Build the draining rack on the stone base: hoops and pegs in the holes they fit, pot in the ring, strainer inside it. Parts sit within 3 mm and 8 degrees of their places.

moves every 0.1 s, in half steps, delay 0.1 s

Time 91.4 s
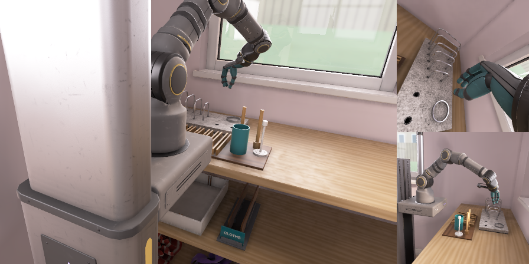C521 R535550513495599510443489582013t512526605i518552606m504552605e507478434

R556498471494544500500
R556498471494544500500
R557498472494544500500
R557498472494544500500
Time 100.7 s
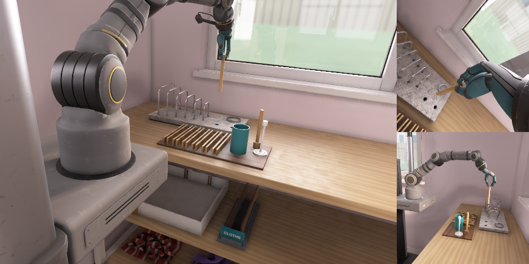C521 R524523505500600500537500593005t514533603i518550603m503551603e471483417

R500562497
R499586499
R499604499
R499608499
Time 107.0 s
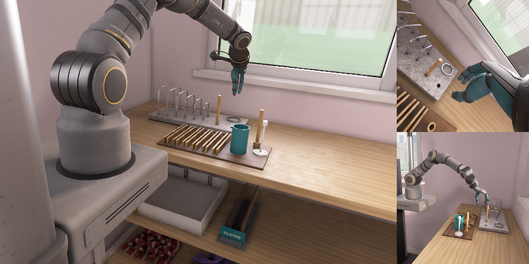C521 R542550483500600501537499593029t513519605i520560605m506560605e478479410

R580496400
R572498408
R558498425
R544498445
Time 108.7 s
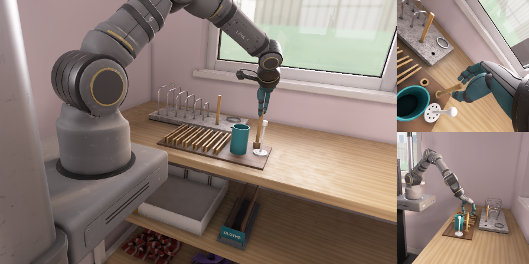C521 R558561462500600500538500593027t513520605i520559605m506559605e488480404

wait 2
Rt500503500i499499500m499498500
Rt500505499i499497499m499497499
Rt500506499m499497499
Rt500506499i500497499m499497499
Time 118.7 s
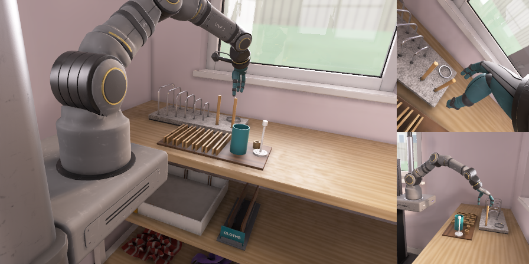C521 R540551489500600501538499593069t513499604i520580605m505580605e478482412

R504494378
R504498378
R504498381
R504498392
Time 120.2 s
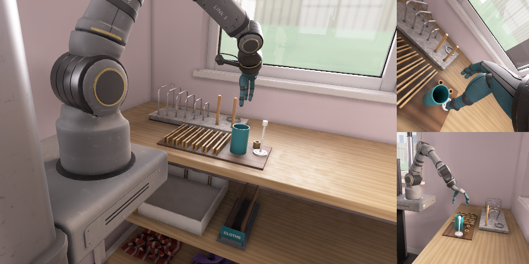C521 R541549453500600500538500593070t513498605i520581605m505581605e475466391

R500538500
R500572500499498501500e522518527
R501598499
R501608499
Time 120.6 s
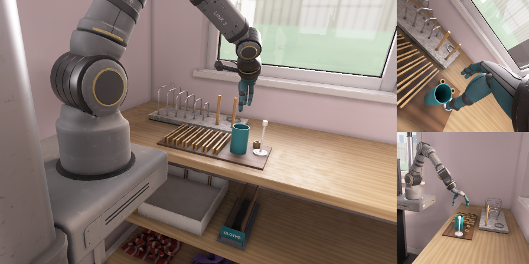C521 R541557453500600500537500593070t513498605i520581605m505581605e479469395

R501602499
R499578499
R499554499
R500528500
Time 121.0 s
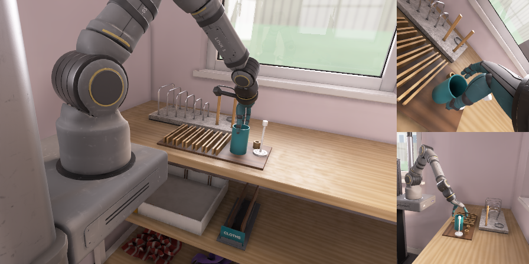C521 R541574453499600500537500593070t513498605i520581605m505581605e485474398

hold
hold
R500500500499500499500
hold
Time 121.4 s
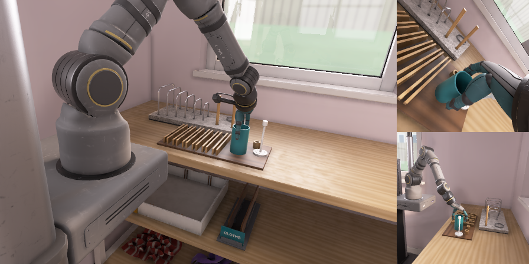C521 R541577453500600500537500593070t513498605i520581605m505581605e486475399

hold
Rt500502500i500497500m500497500
Rt500504500i500495500m500495500
Rt500504500i500495500m500495500
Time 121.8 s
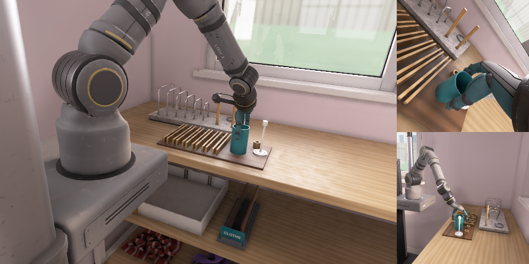C521 R541577453500600499537501593066t513499605i520578605m505578605e486475399

Rt500504500i500495500m500495500
Rt500504500i500495500m500495500
Rt500504500i500495500m500495500
Rt500504500i500495500m500495500
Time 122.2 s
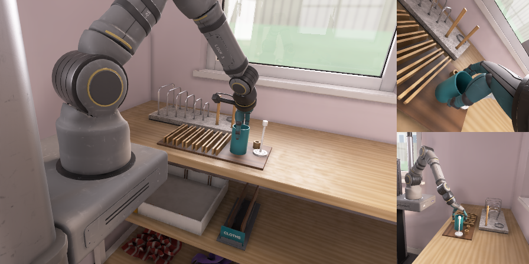C521 R541577453500600499537501593056t513504605i520572605m505572605e486475399

Rt500504500i500495500m500495500
Rt500504500i500499500m500495500
Rt499500500m500499500
Rt500505500i500498500m500499500
Rt500509500i500495500m500497499
R500496500t501512500i499494500m500495499
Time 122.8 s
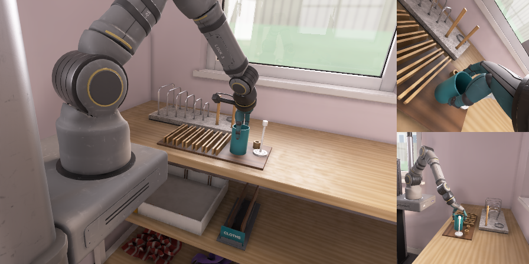C521 R541577453500600499537501593052t513505605i520570605m505569605e486475399

R500484500
R500466500t501512499i499494499m500494499
R500438500
R501412501
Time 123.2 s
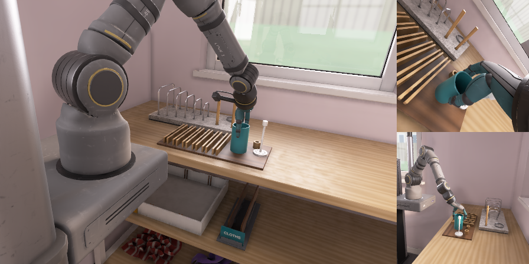C521 R541573453500600499537501593050t513507605i520569605m505569605e484473397

R501392501i500494500
R500384503
R502382510
R503388525
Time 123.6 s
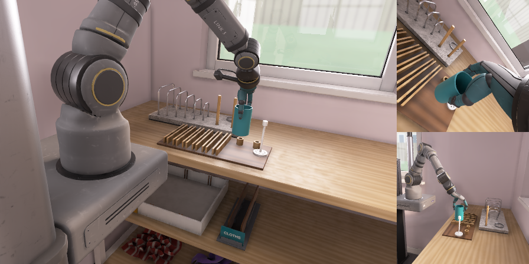C521 R541555453500600499537500593050t513507604i520569605m505569605e476467393

R507414559
R509444589
R512472612
R512484617
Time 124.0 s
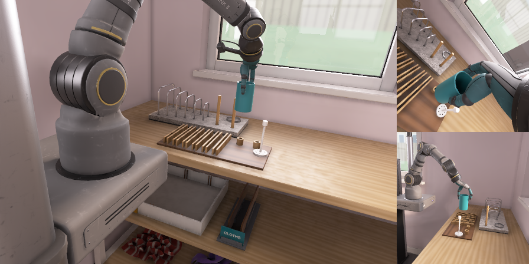C521 R542540464500600499537501593050t513507604i520569605m505569605e475469398

R510490607503502500500
R509492592
R507494568
R505496544
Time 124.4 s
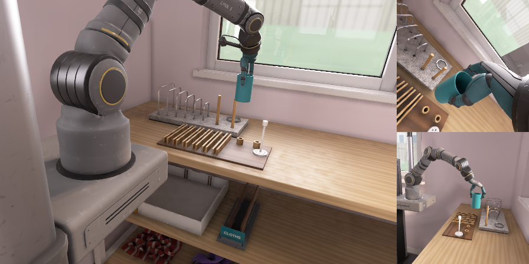C521 R544538482500600499538501593050t513507604i520569605m505569605e479478408

R503498523
R502498510
hold
hold
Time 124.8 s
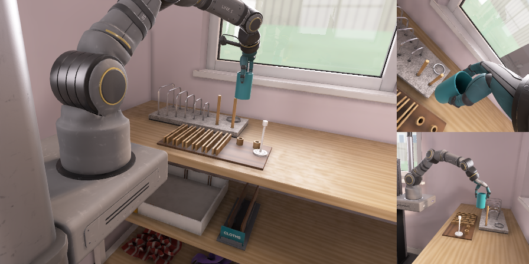C521 R545538486500600500538500593050t513507604i520569605m505569605e480480410

hold
B504502500
B514506500
B528512500
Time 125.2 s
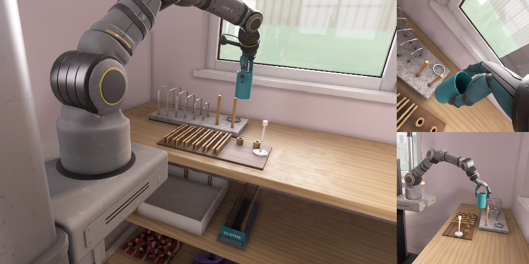C521 R544538488500600500538500593050t513507604i520569605m505569605e480480412

B540517499
B548520499
B551521499
B548520499
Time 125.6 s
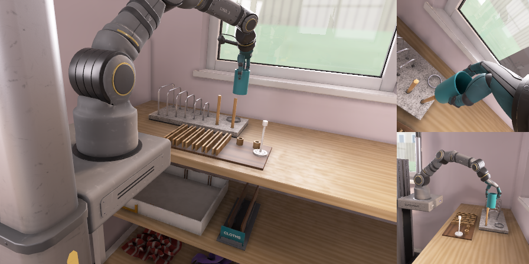C521 R545538510500600500538500592050t513507604i520569605m505569605e479480433

B540517499
B528512500
B513506500
hold
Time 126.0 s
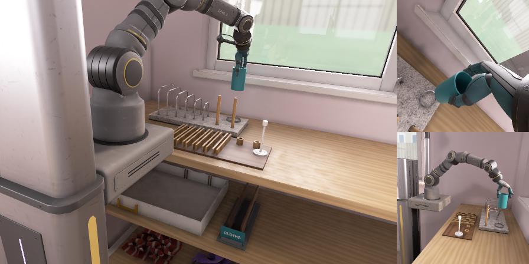C521 R544539524500600500538500592050t513507604i520569605m505569605e479479446

hold
hold
hold
hold
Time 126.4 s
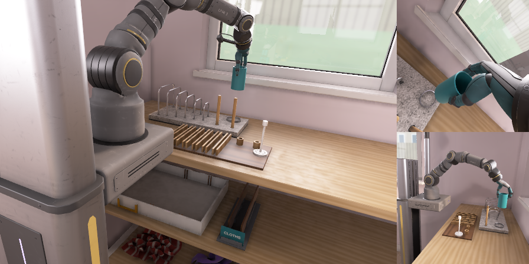C521 R544538523500600500538500592050t513507604i520569605m505569605e479480446

hold
R500512500
R499528499
R499556499
R499576499
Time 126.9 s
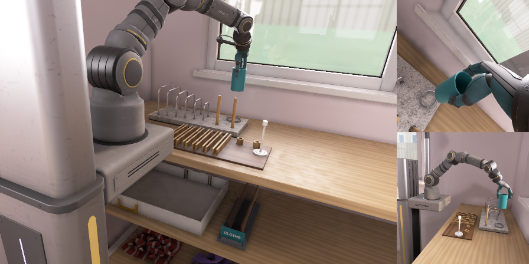C521 R544541523500600500538500592050t513507604i520569605m505569605e480480447

R499594499
R499602499
R500594500
R501580499
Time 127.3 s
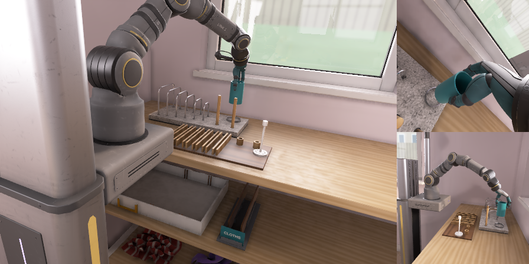C521 R544558523500600500538500592050t513507604i520569605m505569605e483484449

R501558499
R501538499
R499520499
hold
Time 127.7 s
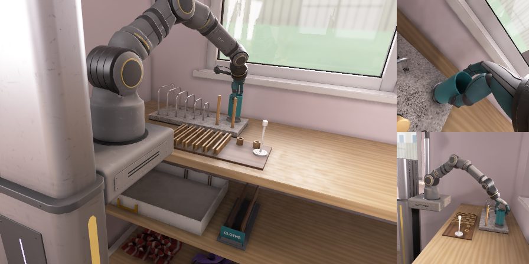C521 R544568523500600500538500592050t513507604i520569605m505569605e485487450

hold
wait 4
R500500503
hold
hold
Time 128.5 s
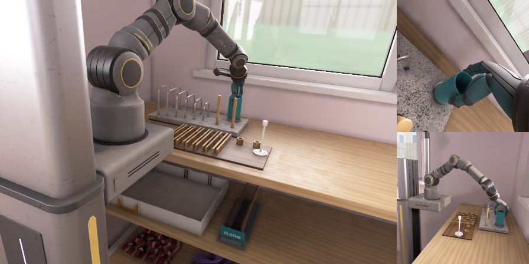C521 R544568523500600500538500592050t513507604i520569605m505569605e485487450

hold
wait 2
R503502500
R503504500
R500506500
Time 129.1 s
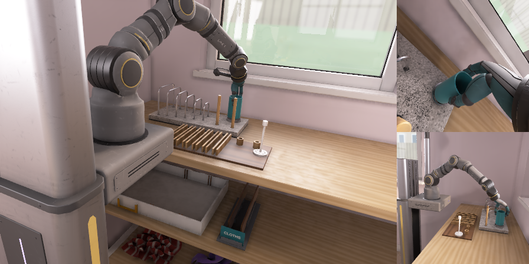C521 R544569523500600500538500592050t513507604i520569605m505569605e485487450

R500508500
R500510500
R501510499
R500510500
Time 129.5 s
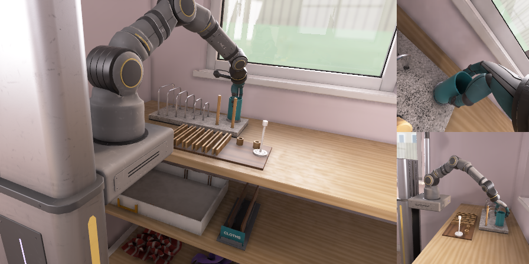C521 R544571523500600500538500592050t513507604i520569605m505569605e486488450

R500508500
R500508500
hold
hold
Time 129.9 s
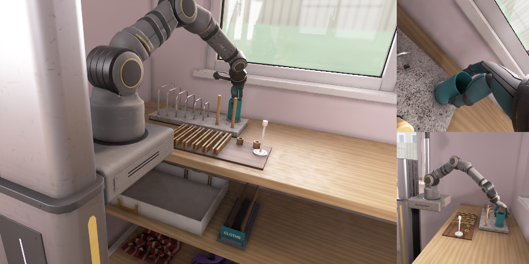C521 R544572523500600500538500592050t513507604i520569605m505569605e486489450

hold
Rt501508500i499495500m500496500
Rt500503500i500498500m500499500
Rt500499500i500501500m500501500
Rt500499500i500501500m500501500
Rt500498500i500502500m500502500
Rt500498500i500503500m500503500
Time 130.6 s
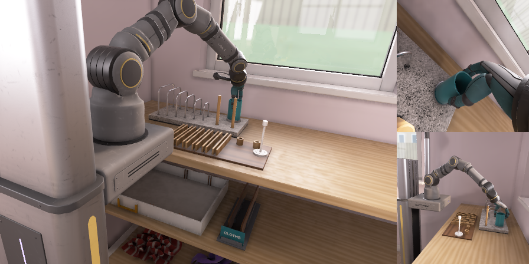C521 R544572523500600500538500592054t513505604i520571605m505570605e486489450

Rt500494500i500506500m500507500
Ri500507500m500508500
Rt500496500
Rt500499500
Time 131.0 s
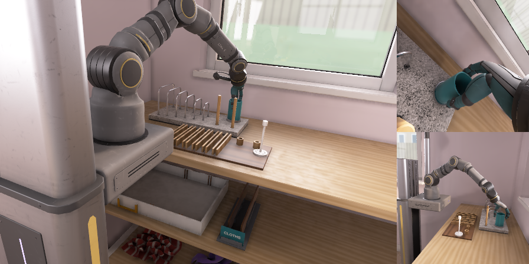C521 R544572523500600500538500592066t513499605i520578605m505578606e486489450

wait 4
R500496500
R500482500
R500464500
R501434499
